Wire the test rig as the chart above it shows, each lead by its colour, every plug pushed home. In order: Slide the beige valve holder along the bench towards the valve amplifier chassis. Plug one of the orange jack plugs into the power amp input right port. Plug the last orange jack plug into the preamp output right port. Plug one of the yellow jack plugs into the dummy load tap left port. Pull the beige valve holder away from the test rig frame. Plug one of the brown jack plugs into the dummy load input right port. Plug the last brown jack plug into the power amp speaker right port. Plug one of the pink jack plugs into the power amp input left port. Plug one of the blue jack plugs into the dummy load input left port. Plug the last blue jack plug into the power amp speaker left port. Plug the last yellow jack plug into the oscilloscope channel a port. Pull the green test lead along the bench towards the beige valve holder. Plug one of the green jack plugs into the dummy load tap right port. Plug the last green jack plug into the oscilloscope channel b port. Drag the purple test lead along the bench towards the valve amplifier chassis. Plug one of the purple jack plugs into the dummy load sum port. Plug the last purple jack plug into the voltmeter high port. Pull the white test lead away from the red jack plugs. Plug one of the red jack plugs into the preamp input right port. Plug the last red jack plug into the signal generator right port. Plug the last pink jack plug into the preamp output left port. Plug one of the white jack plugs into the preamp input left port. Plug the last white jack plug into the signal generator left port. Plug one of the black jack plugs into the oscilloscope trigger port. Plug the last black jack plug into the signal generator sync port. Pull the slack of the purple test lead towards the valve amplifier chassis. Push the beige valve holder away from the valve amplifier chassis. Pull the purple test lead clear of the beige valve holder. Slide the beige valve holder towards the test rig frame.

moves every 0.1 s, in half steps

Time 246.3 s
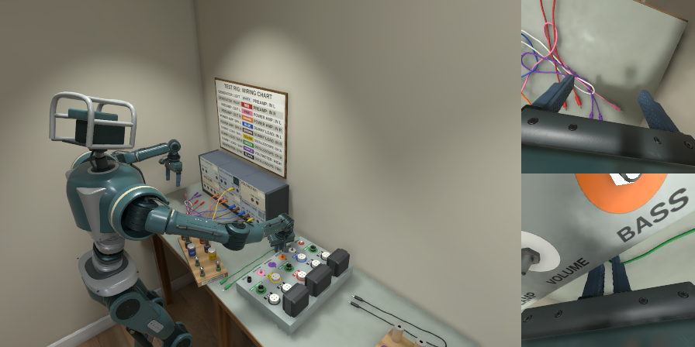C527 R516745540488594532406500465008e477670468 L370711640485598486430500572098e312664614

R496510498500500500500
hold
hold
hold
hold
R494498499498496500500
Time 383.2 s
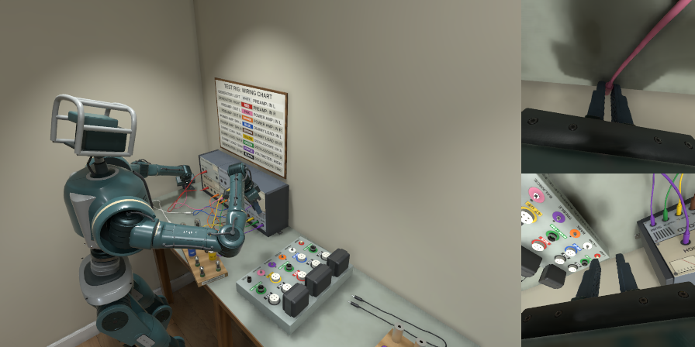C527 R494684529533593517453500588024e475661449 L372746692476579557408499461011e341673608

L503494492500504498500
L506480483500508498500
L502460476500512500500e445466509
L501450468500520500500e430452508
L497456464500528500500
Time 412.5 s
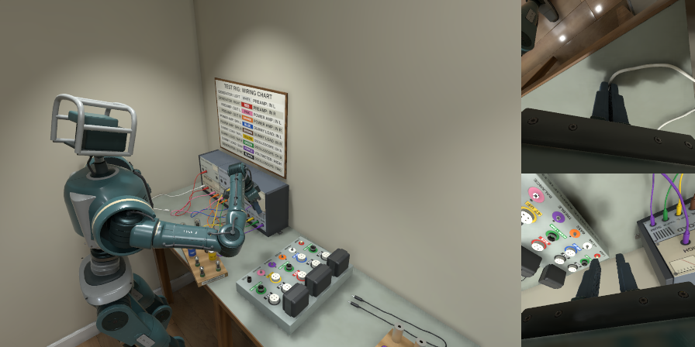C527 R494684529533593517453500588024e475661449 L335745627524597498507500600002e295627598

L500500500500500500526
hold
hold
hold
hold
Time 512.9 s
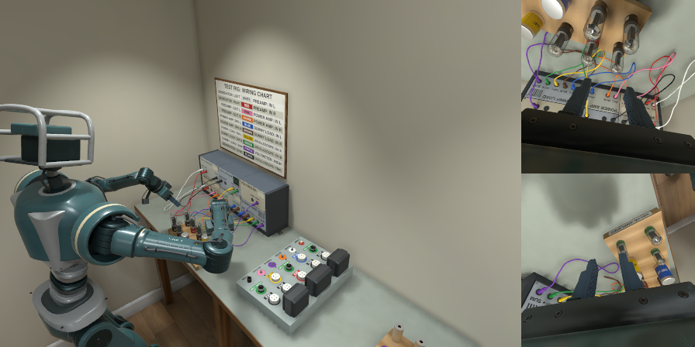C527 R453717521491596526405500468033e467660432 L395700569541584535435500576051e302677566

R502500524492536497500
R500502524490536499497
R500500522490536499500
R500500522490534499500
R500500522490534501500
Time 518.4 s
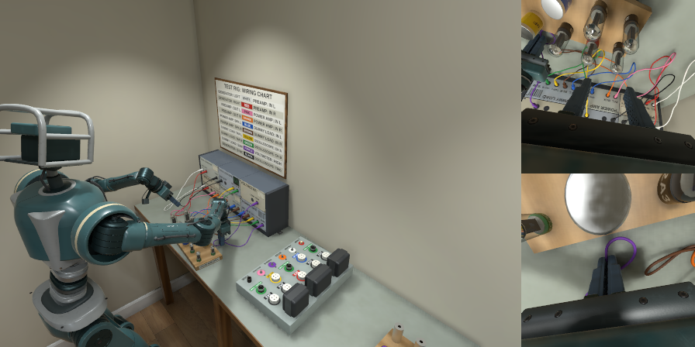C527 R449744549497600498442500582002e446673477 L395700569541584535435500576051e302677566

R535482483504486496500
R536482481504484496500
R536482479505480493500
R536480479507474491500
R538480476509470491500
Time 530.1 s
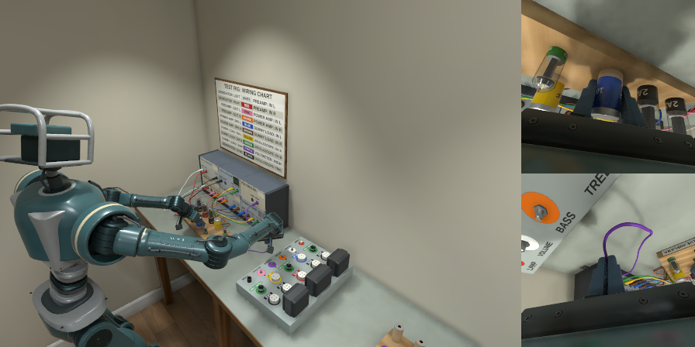C527 R503725530488584553403500478002e465665441 L420737581535581546421500561034e325685556

L508500517
L508500519
L508500517
L507502515
L505502514
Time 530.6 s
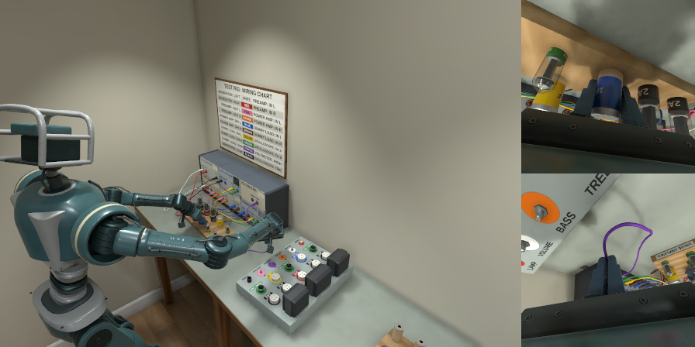C527 R503725530488584553402500478002e465665441 L422737585535581547421500561034e327684556

L503502512
hold
L501502506
hold
hold
hold
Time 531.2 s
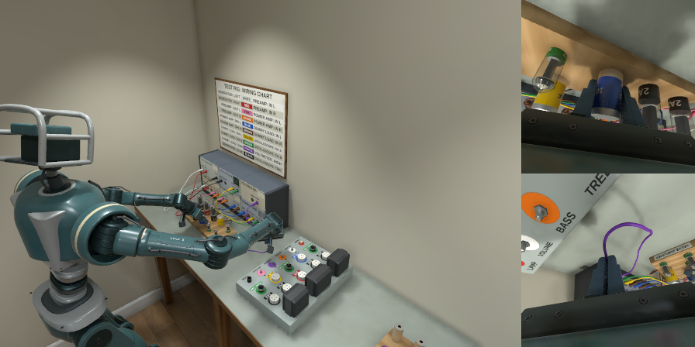C527 R503725530488584553402500478002e465665441 L422737586535581546421500561034e328683556

L500502502500500500516
hold
hold
hold
L500498496
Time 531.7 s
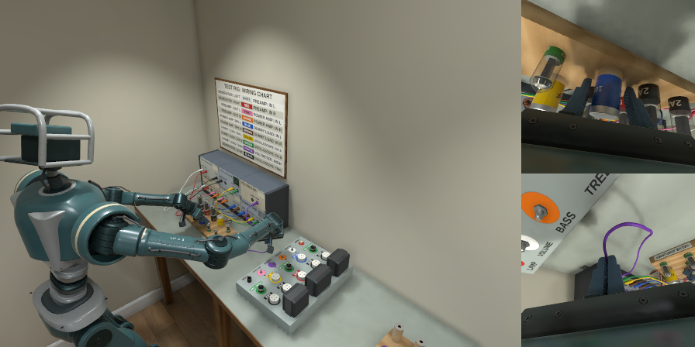C527 R503725530488584553403500478002e465665441 L422737586535581546421500561050e328683556

L498492496
L493482495
L491472489
L489468485
L486466483
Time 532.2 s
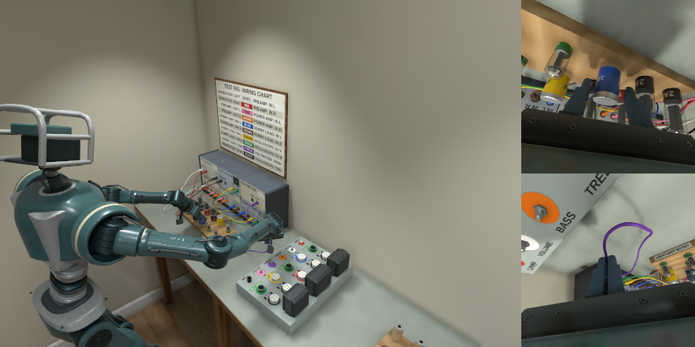C527 R503725530488584553403500478002e465665441 L420731583536581546421500561050e325682558

L482470480500500500503
L474476474
L467486469500500500506e469500511
L463494469500502500500
L464508477498508502512
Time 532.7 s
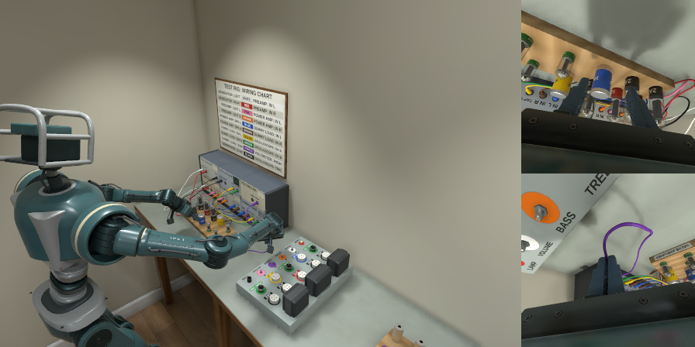C527 R503725530488584553403500478002e465665441 L412726576536581546422500562062e317683560

L465524491494514505500
L470538503493518507519
L473546511493520507500
L477546514495520507516
L485542515494518505500
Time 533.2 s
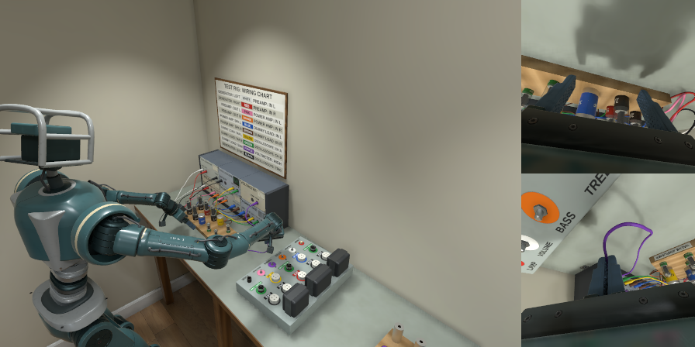C527 R503725530488584553403500478002e465665441 L404737577538586534434500575095e308684562

L497538512496512502500
L505532514
L513524513
L515518515500500500500
L515514513
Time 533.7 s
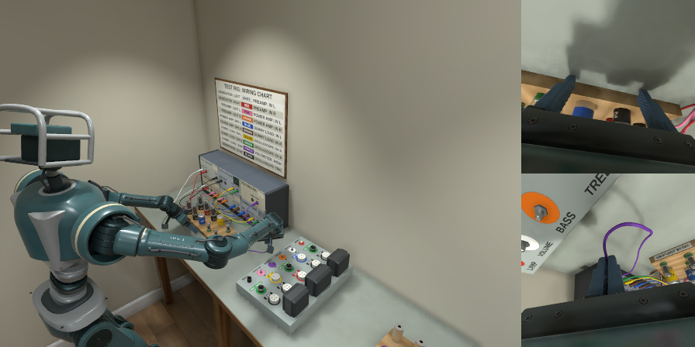C527 R503725530488584553402500478002e465665441 L407745581539587532436500577095e310685560

L513508513
L513502511e516492503
L511500511
L511500513
L511500513
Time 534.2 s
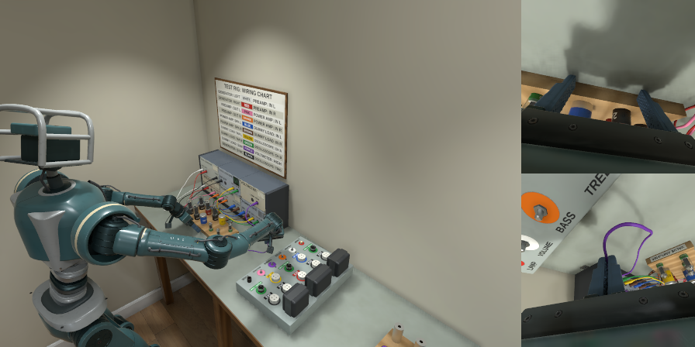C527 R503725530488584553402500478002e465665441 L409746584539587532436500577095e314684560

L511500513
L511500513
L511500511
L507500507
L504500504
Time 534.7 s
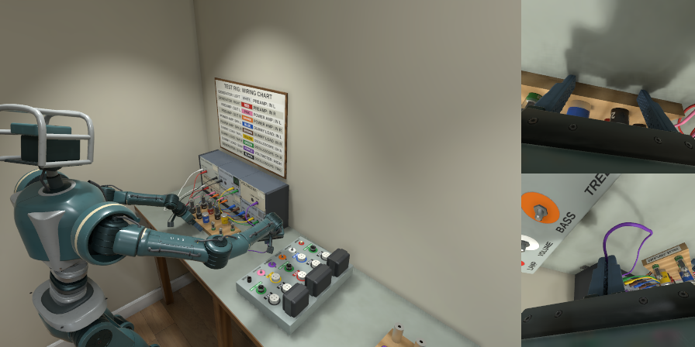C527 R503725530488584553402500478002e465665441 L411746586538587532436500577095e316684560

L504500504
hold
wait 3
L504500504
L505500508
L507500509
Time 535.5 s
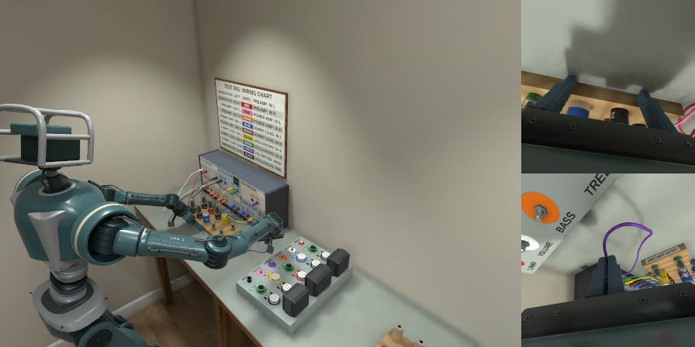C527 R503725530488584553402500478002e465665441 L412746587538587532436500577095e317683560

L507500509
L507500509500500500500
L507500509
L507500509
hold
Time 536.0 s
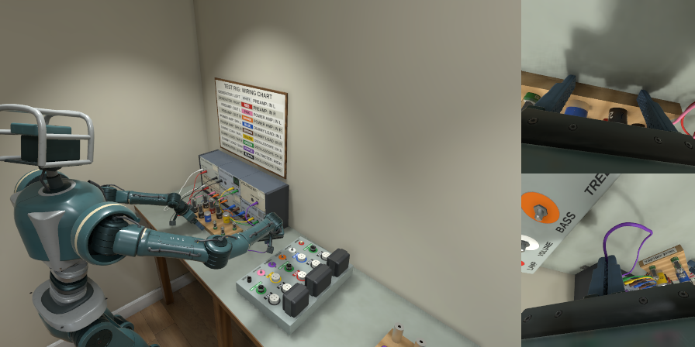C527 R503725530488584553402500478002e465665441 L413746589538587532437500577095e319683560

L504500504
L504500504
hold
hold
hold
hold
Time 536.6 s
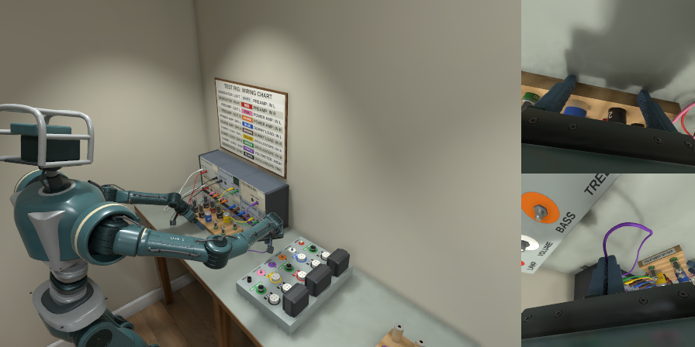C527 R503725530488584553402500478002e465665441 L413746589538587532437500577095e319683560

R494506499498502500500 L500496498
R487512495494506499500 L495492494
R477520490490508497500 L489490489
R469528489488510497500 L483484486
R465532489486512499500 L481480486
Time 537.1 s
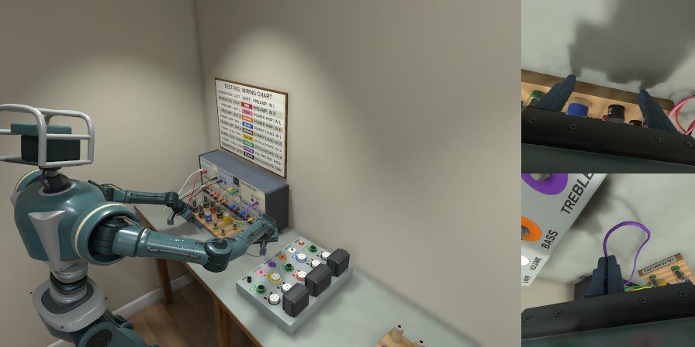C527 R498730528493588547401500485002e466665438 L411742587539587532436500577095e316683561

R463532487484514499500 L483476486
R459530492484516499500 L487468487
R457526496484518499500 L489460491
R458524498486518499500 L493454495
R458522500486518499500 L496448496e493476515
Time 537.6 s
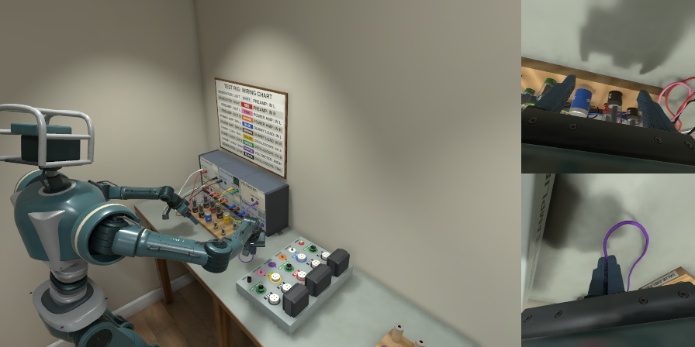C527 R486738526501594534400500501002e465666437 L408732584539587532436500577095e311680563

R456522500486520501500 L498448496e493474515
R456522500488520501500 L498448496
R456524500486518501500 L498448498
R456522500486518503500 L498448498500502500497
R462518500488518503500 L496448504498502500500
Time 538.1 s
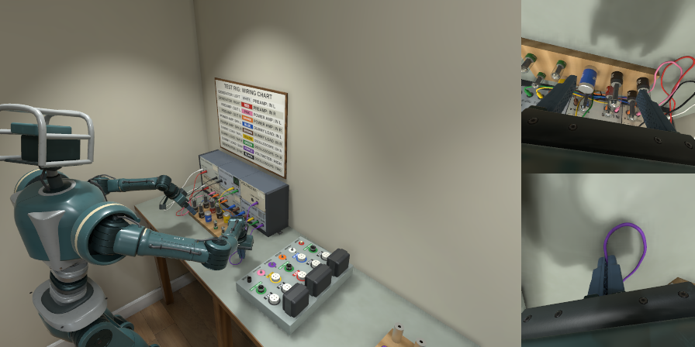C527 R474743526504598521402500519002e464668442 L407718583539587532437500578092e310674567

R468516499490514503500 L495444516498500500491
R480514496494508501500 L497444532498498502500
R487510495496504500500 L496442547496498504490
L497442556494498505500
R499508492 L496442561496498504490
